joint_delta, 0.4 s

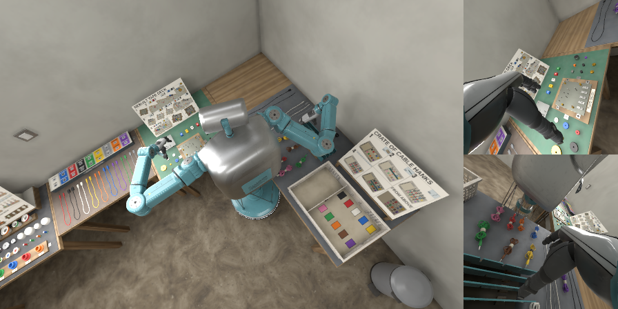R joints -61 22 76 113 105 -108 -104, 17 -477 177, -1 4 -100, 37 93 4, 72, tips 15 -12 123, 16 105 124, 6 43 74. L joints 66 103 -63 134 95 -48 -2, 348 345 287, 0 0 -100, -83 56 0, 96, tips 15 12 123, 21 -106 124, 4 -106 125. Torso joints 357. Base. Camera -440 107 1450, 41 -6 -91, -51 -84 -17

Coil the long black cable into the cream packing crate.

R541575477502477562637476t500515501i500479494m500500500 B500500500
